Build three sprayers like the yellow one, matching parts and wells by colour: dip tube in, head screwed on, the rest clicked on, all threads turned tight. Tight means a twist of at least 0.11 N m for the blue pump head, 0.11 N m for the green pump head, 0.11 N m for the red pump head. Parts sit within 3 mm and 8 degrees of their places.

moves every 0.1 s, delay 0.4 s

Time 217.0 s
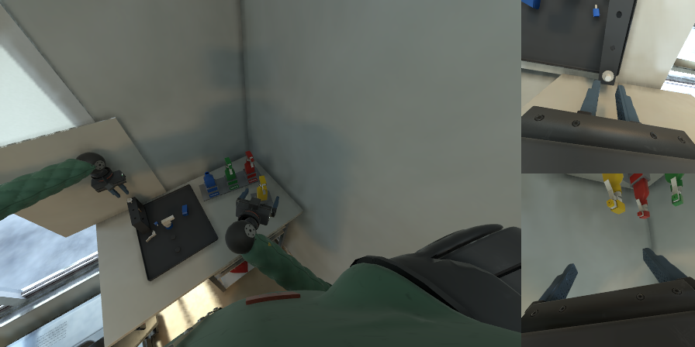C549 R502638346529535589405500531110e582683248 L332677375500600500414500449027e313581256

L501517499
L502523499
L501520500e506509511
L502517500
L501512500
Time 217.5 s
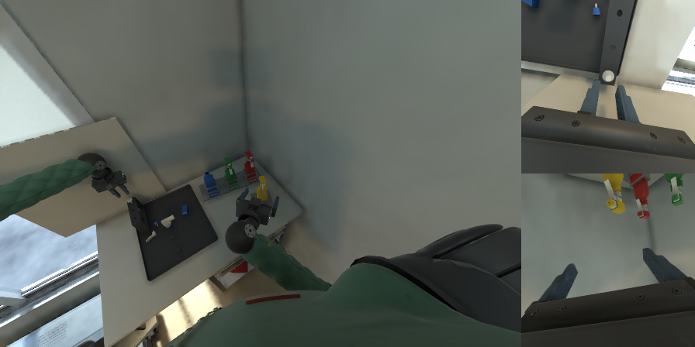C549 R502638346529535589405500531110e582683248 L332679375500600500414500449027e314581256

L501507498
hold
hold
L501498499500500500482
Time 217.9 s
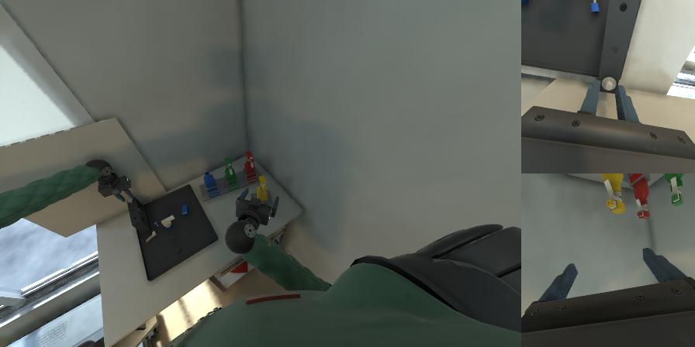C549 R502638346529535589405500531110e582683248 L332688375500600500414500449027e315584258

hold
hold
L502498500
hold
hold
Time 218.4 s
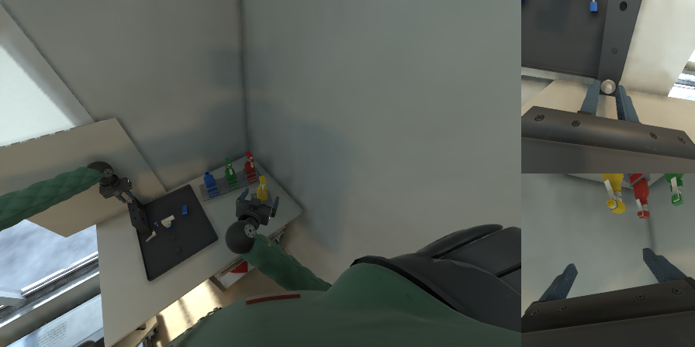C549 R502638346529535589405500531110e582683248 L332689375500600500414500449027e316585259

hold
L501480499
L501462499
L501450499
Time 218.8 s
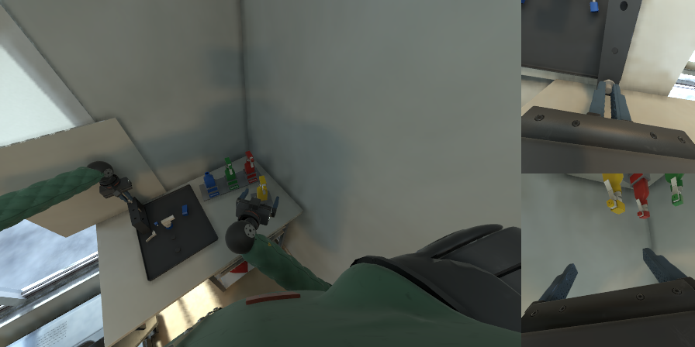C549 R502638346529535589405500531110e582683248 L332690375500600500414500449011e316586259

L502450499e495483498
L501449499e495481499
L503452500
L510456504
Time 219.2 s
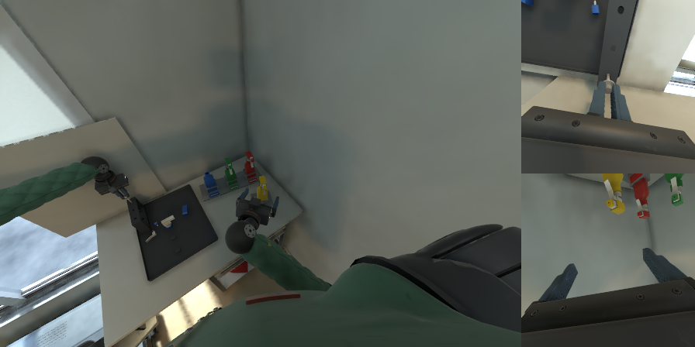C549 R502638346529535589405500531110e582683247 L332680375500600500414500449011e315583257

L519463508
L533471513
L544475519e508497527
L552480522
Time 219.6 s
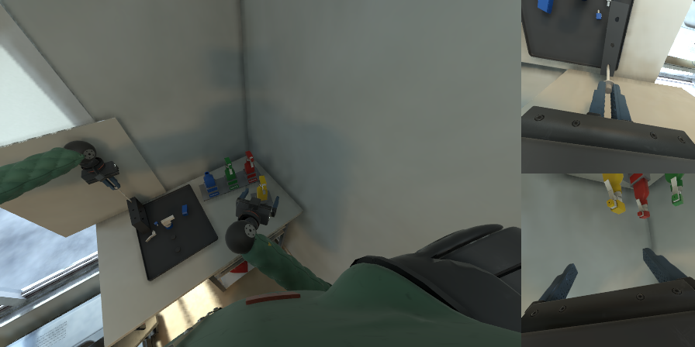C549 R502638346529535589405500531110e582683248 L332660375500600500414500449011e312575254

L553483522
L554485522
L555486523e517503539
L554488523e519502541
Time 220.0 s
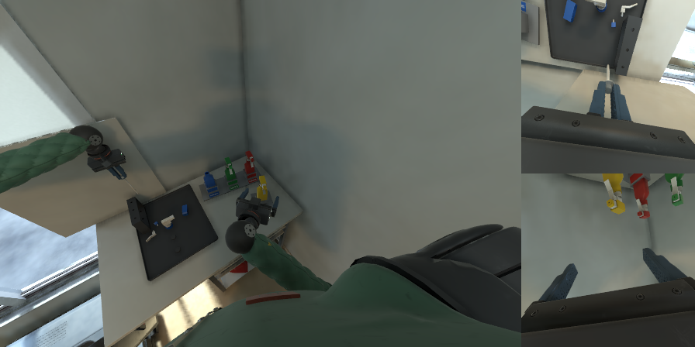C549 R502638346529535589405500531110e582683248 L347649381500600500414500449011e313572260

L555490522e521503541
L554491522e523505541
L555492523e525505541
L555494523e528507542
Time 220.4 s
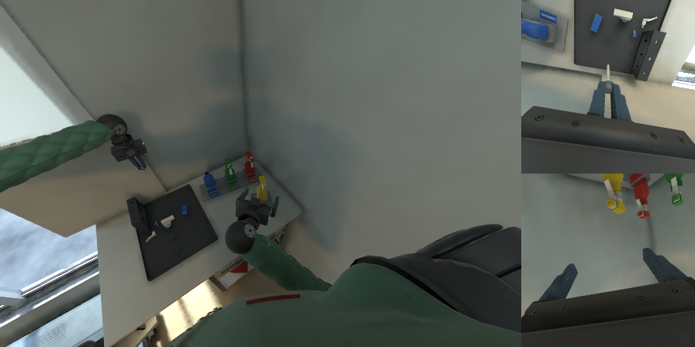C549 R502638346529535589405500531110e582683248 L368644390500600500414500449011e318573273

L555495523e530506542
L554497522e531507540
L554499523e533508539
L549502521e533506537
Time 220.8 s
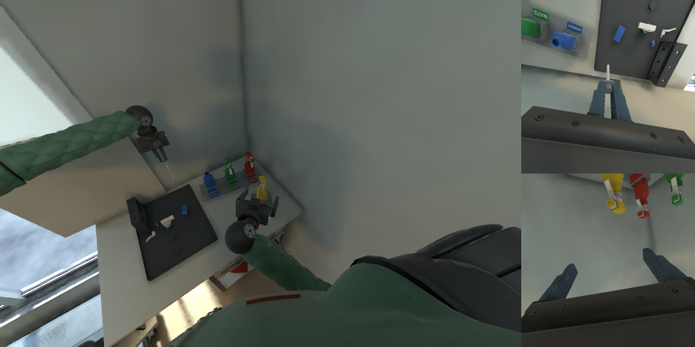C549 R501638345529535589405500531110e582683247 L390641399500600500414500449011e327573288

L546505518
L535510514
L525514509
L513510505
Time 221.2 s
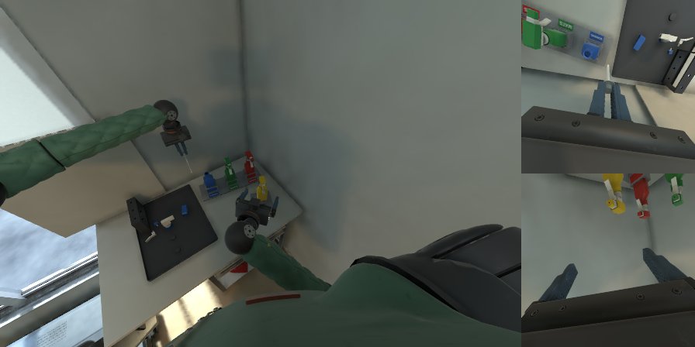C549 R501638345529535589405500531110e581683247 L411641408500600500414500449011e338576303

hold
hold
hold
hold
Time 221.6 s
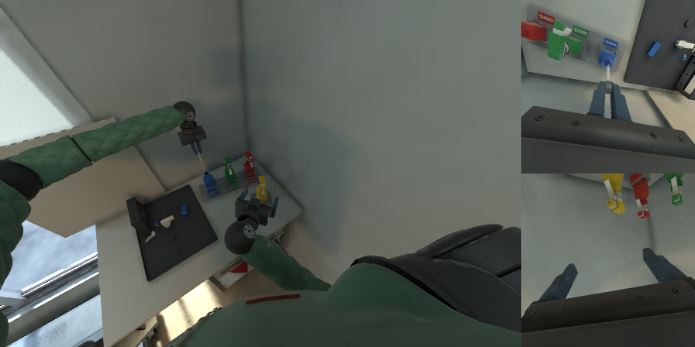C549 R501638345529536589405500531110e581683247 L424646414500600500414500449011e348578312

L501504499
L501509499
L501515499
L501519499
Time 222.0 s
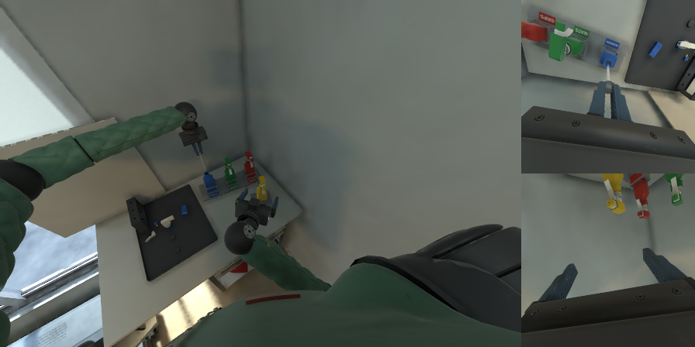C549 R501638345529535589405500531110e581683247 L424646414500600500414500449011e349579313

L501529499500500500500e509514504
L502540499e511519503
L502547499e513524503
L501550499e514526502
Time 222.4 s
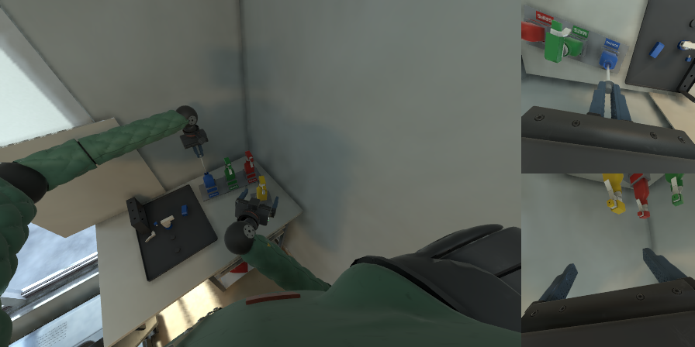C549 R501638345529535589405500531110e581683247 L424651414500600500414500449011e349581313

L501544499500500500500e514523503
L501535499e513519503
L501522499e510513503
L501512498
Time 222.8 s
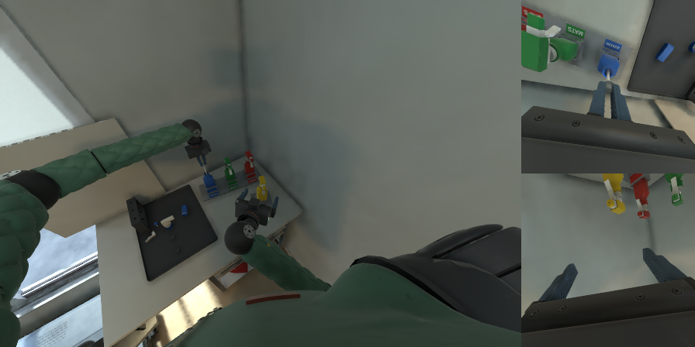C549 R501638345529535589405500531110e581683247 L424668414500600499414500449011e352588313

L501504499
hold
hold
hold
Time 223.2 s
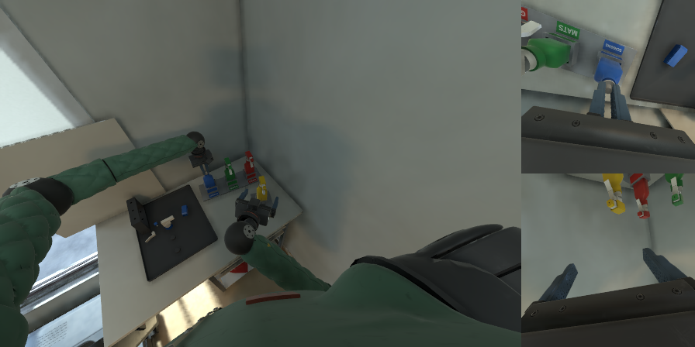C549 R501638345529536589405500531110e581683247 L424682414500600499414500449011e355595312

L501498499500500500517
hold
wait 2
L500491498500497500500
L498477495500492500500
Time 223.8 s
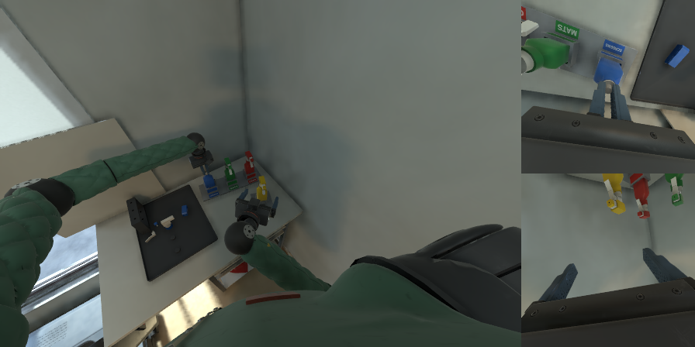C549 R501638345529535589405500531110e581683247 L424683414500600499414500449011e355596312

L491470487500485500500
L482474474500479501500
L474486463500475501503e471497472
L470495457500472500500e468500465
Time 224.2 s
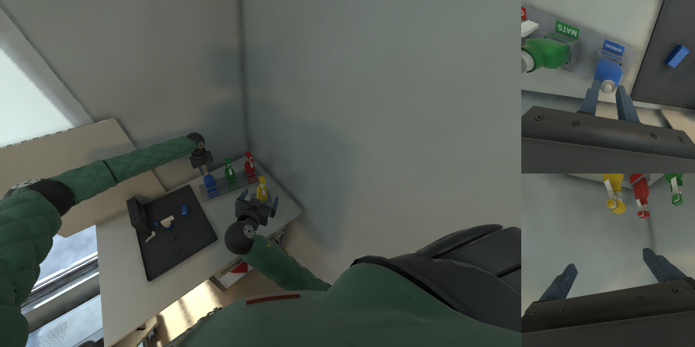C549 R501638345529535589405500531110e581683247 L424682413500600499415500448028e355596312

L468503456500471500500e470504462
L467507455500470500500e472505460
L469510457500470500500
L469513456499469500500
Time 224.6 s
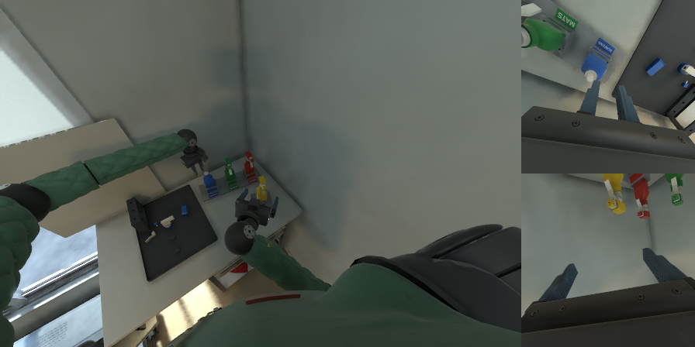C549 R501638345529536589405500531110e581683247 L417673405500600500432500427028e344592304

L470515457500470500500
L468517456500470500500
L470518458500471500500e482503459
L470520459500471500500e485502462
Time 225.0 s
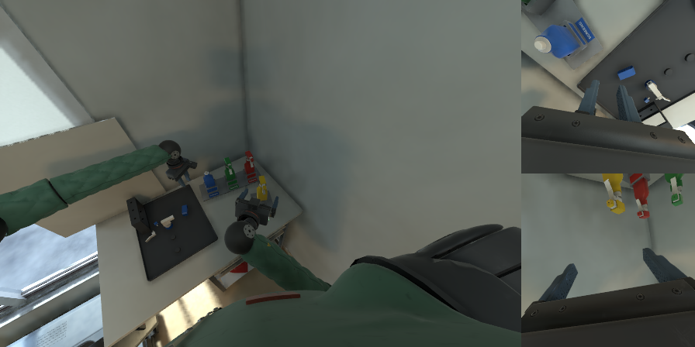C549 R501638345529535589405500531110e581683247 L403675387500600500468500405031e332593287

L472521461500471500500
L476522465500474500500
L480521472500478500500
L487520481500482500500
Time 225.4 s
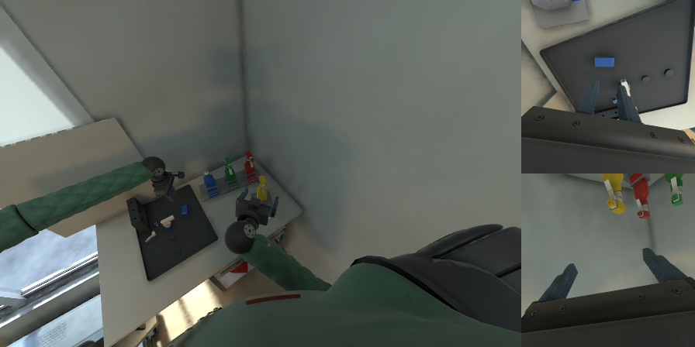C549 R501638345529535589405500531110e582683248 L390683371500600500509500400031e323596269

L493515488500487501500
L498508494
hold
hold
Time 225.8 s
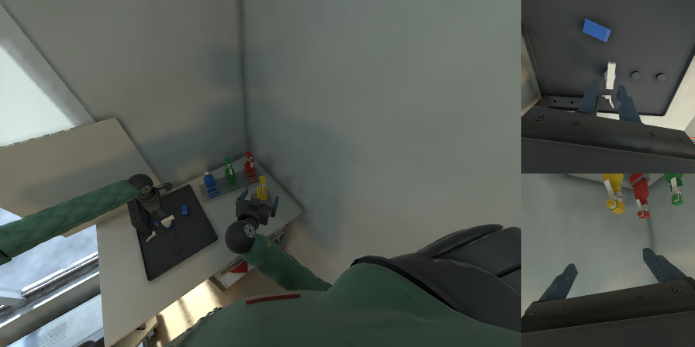C549 R501638346529535589405500531110e582683248 L380692357500600500545500411031e318597254

hold
L500507499
L500517499e504507506
L501523499e505509506
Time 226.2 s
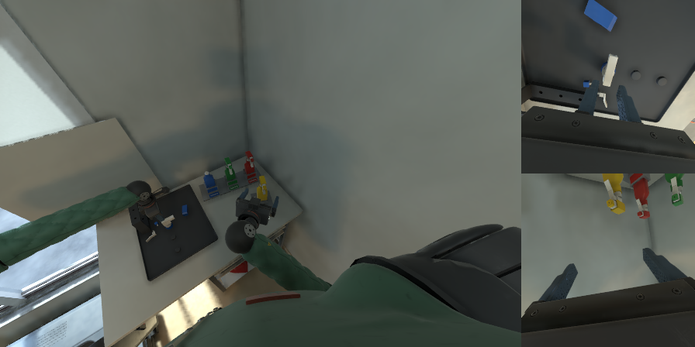C549 R501638346529536589405500531110e582683248 L377697354500600500555501417031e318599252

L501521500500499500500e506510507
L501517499
L501514498
L501506499
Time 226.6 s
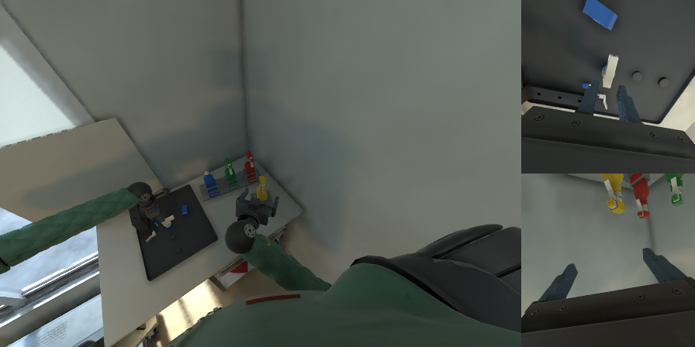C549 R501638346529535589405500531110e582683248 L377700354500600500555500417031e318600252

hold
hold
L501498499500500500479
hold
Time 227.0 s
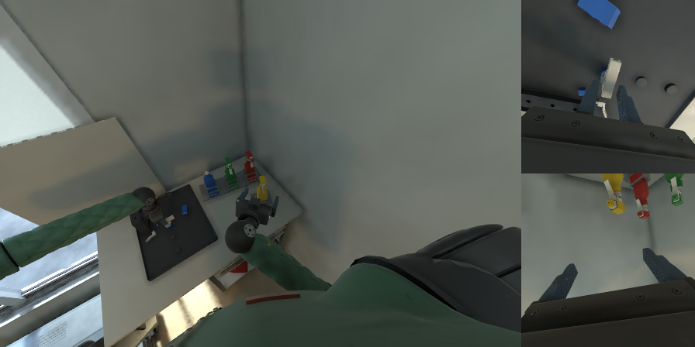C549 R501638346529536589405500531110e582683248 L377707354500600500556500417031e320603253

hold
hold
hold
hold
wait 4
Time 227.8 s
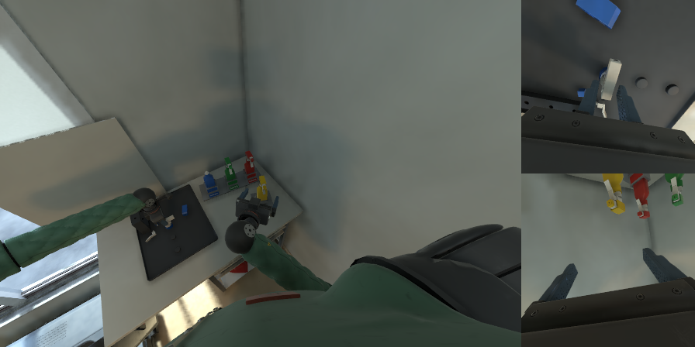C549 R501638346529535589405500531110e582683248 L377709354500600500556500417031e320603253

L503480501500502500500
L505460505500504500500
L511448514500507500500e497483512
L519450523500509500500e502487524
L526455531500510500500e508492534
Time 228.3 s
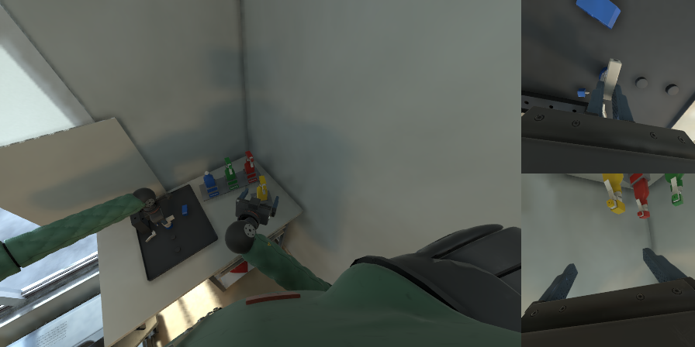C549 R501638346529535589405500531110e582683248 L377709354500600500556500417015e320603253

L529461535499510500500
L531464538500510500500
L532467540500511500500
L532470540500510500500e520497545
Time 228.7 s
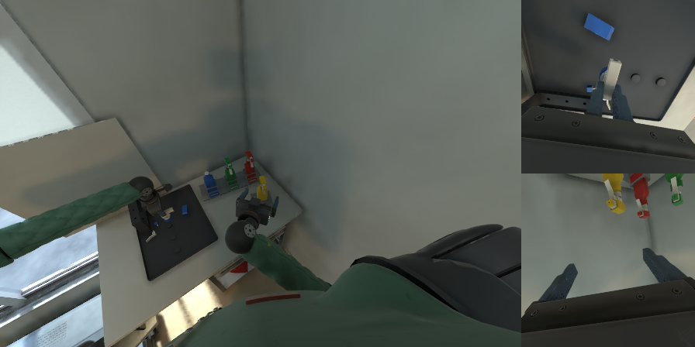C549 R502638346529535589405500531110e582683248 L381692359500600501548500412015e319597257

L534471542500510500500e524496549
L534474542501510501500e526496548
L535477543501511501500e529497547
L535479544501511500500e532497548
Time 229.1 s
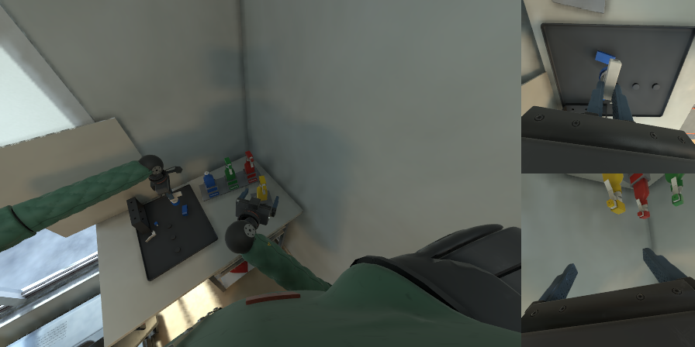C549 R501638346529536589405500531110e582683248 L393677374500600500535500406015e324596271

L535481544500510500500
L532486540500509500500
L530490536500508500500
L525498530501507500500
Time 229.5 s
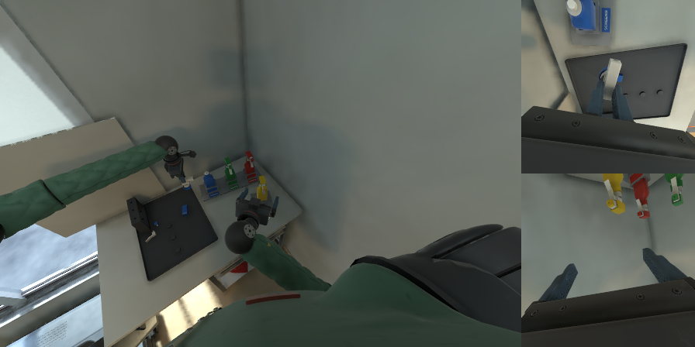C549 R501638345529535589405500531110e581683247 L406667391500600500521500402015e334594290

L518505521501506500500
L510506511
L504501503
hold
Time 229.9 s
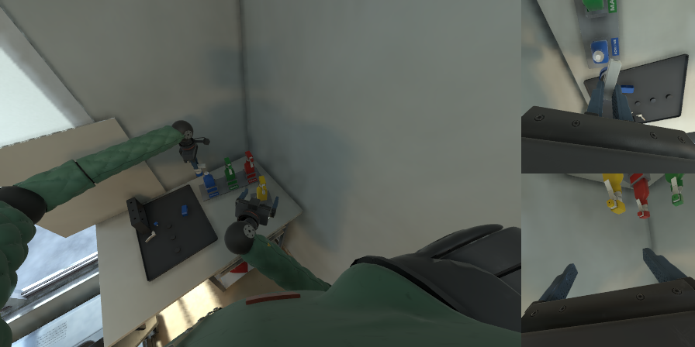C549 R501638345529536589405500531110e581683247 L419662408500600499507499400015e347593306

hold
hold
hold
L501503500e505500505
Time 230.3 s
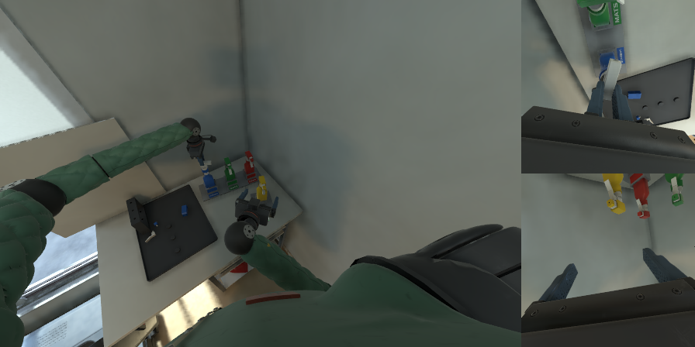C549 R501638345529536589405500531110e581683247 L424664414500600500502500400015e352594310

L501508500
L501511499
L501511499
L500510499
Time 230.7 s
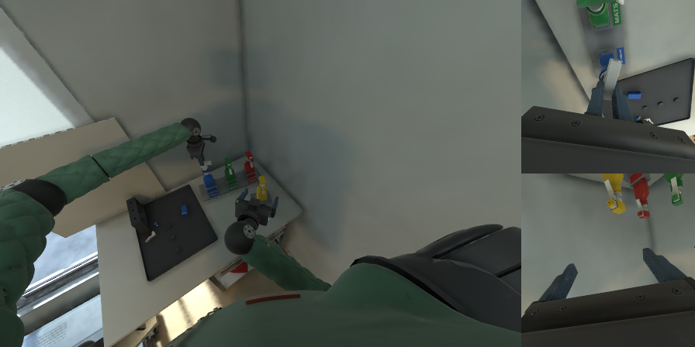C549 R501638345529535589405500531110e581683247 L424664414500600500502500400015e352594311

L501508499500504500500
L501505499500523500500
L502501499500543500500e504493507
L501498499500554501500
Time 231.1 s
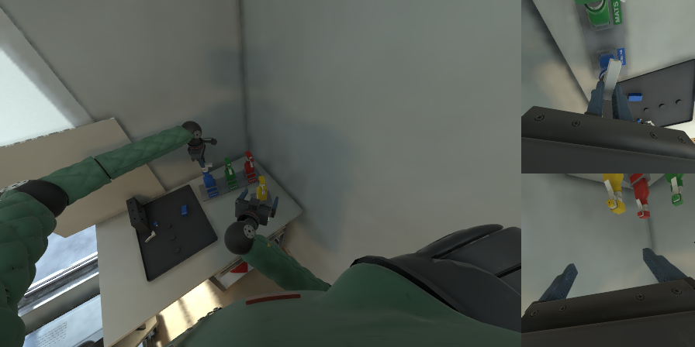C549 R501638345529535589405500531110e581683247 L424668414500600500502500400015e353595311

L501497499500552501500
L501498499500534500500e504494507
L501498499500514500500
hold
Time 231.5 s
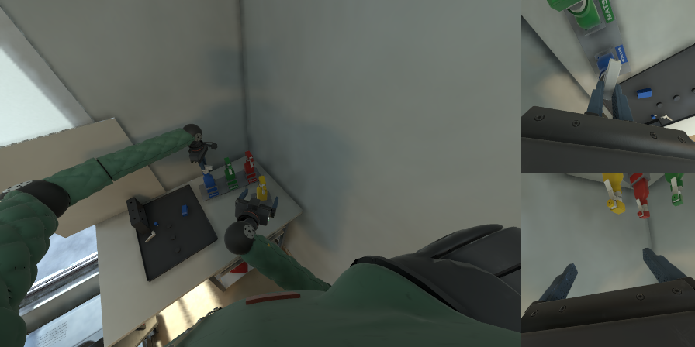C549 R501638345529535589405500531110e581683247 L424671414500600500472500404015e353595311

hold
hold
hold
L501501499
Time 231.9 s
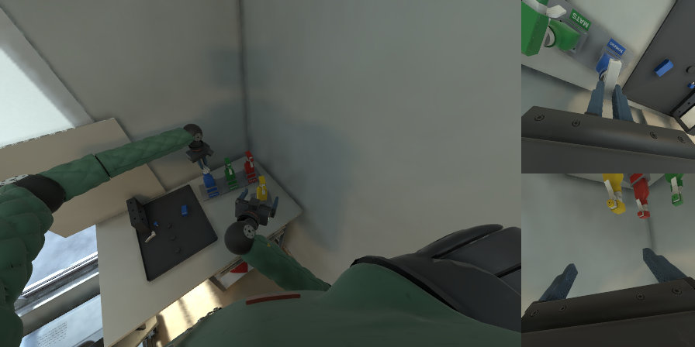C549 R501638345529535589405500531110e581683247 L424671414500600500430500429015e352591312

L501504499
hold
L502500500500504500500
L502499500500522500500
L501499499500542500500
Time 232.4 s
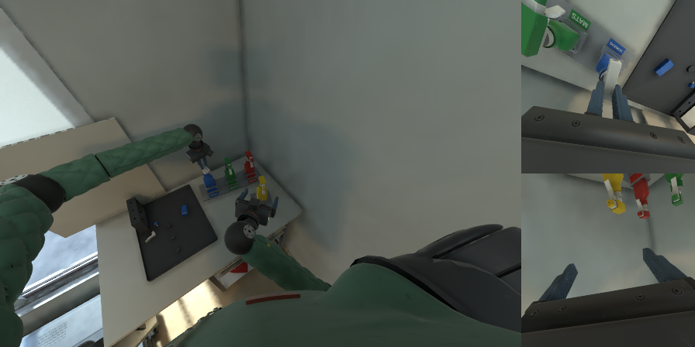C549 R501638345529535589405500531110e581683247 L424672414500600500429500429015e353591312

L501499499500553500500e503492506
L501499499500555500500
L501499499500555500500
L501499499500555500500e504492507
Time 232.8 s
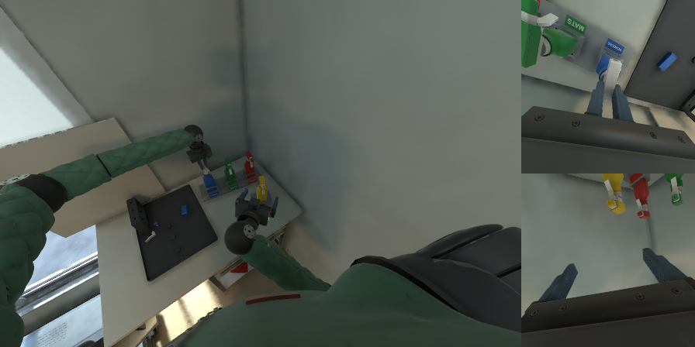C549 R501638345529535589405500531110e581683247 L424672414500600500417499445015e353592313

L501499499500556500500
L501499499500557500500
L501499499500555500500e505494507
L501499499500555501500
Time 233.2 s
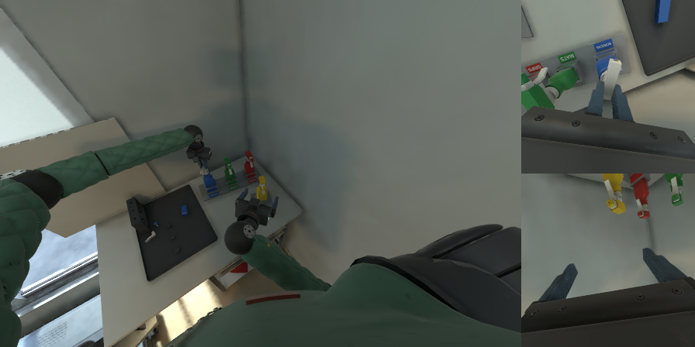C549 R501638345529535589405500531110e581683247 L424672414500600500402500518015e353588313

L501499499500557501500
L501499499500556501500e505496506
L500499499500556500500
L500499500500555501500e506495507
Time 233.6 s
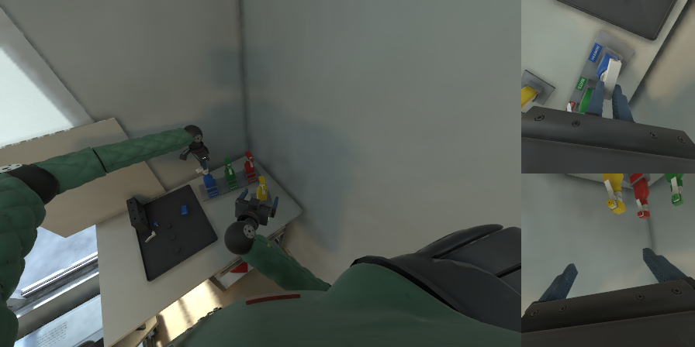C549 R501638345529535589405500531110e581683247 L424673414500600500444500583015e352584315

L500499499500555501500
L501499499500556501500e506495507
L500499499500555501500
L500499500500552501537e506496506
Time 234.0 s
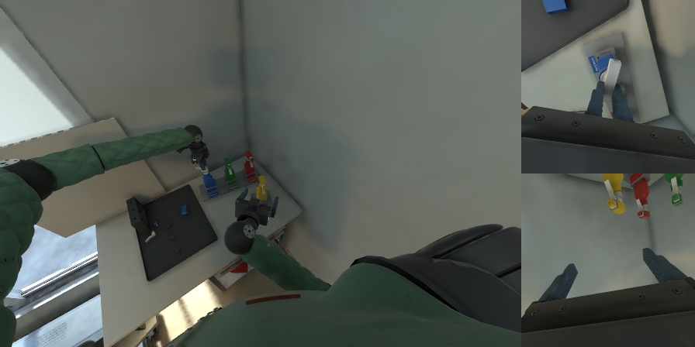C549 R501638345529535589405500531110e581683247 L424672414501600500520500598015e352581316

L500499500501534501500
hold
L501499499
L501498499500500500500
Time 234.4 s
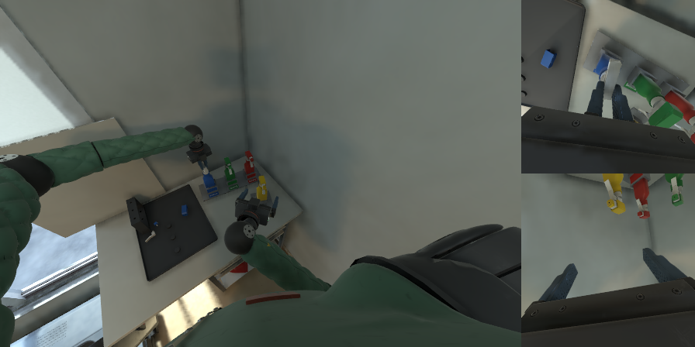C549 R501637345529535589405500531110e581683247 L424672414500600499583500556015e353578317

hold
L501499499500496500540
L502499499500478500540
L502499499500458500535e505506503
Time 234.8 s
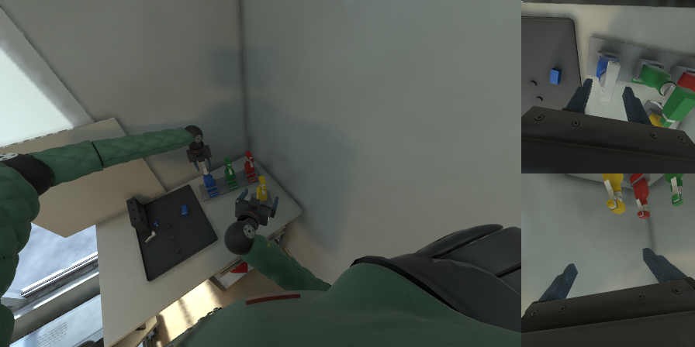C549 R501638345529535589405500531110e581683247 L424673414500600500593500537052e353578317

L501498499500446501500
L501497499500445501500
L501498499500444500500e504511500
L501499499501445500500
